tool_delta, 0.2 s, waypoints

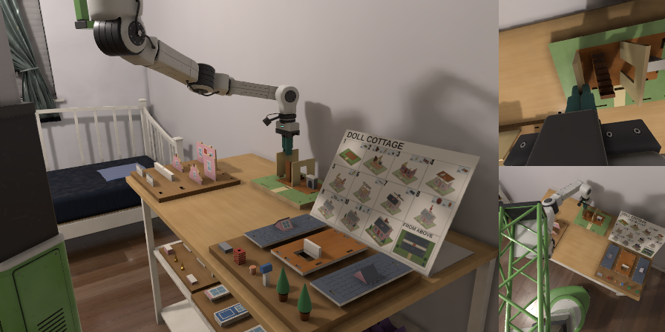R 139 388 1458, 0 100 0, 51 0 -86, 5. Base. Camera 1314, -1 29 96, 100 3 0

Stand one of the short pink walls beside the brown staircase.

R500500500500500500495 B500500500
